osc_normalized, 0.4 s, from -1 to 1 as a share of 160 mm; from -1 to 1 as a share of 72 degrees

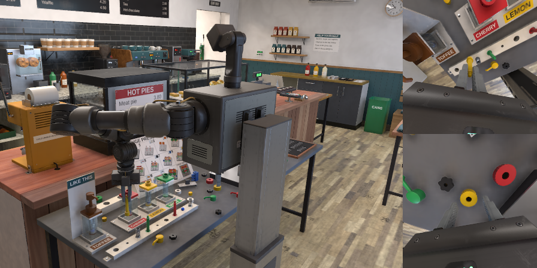R 383 -382 46, 0 0 -100, 70 -71 0, 58. L 363 259 188, 1 0 -100, -63 -78 0, 11. Base. Camera -676 1013 856, 62 -73 -29, -75 -66 3

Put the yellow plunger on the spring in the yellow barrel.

[0.000, 0.000, 0.000, 0.000, 0.000, 0.000, -0.05, 0.245, -0.457, 0.290, 0.000, 0.000, 0.000, 0.85, 0.000, 0.000, 0.000]
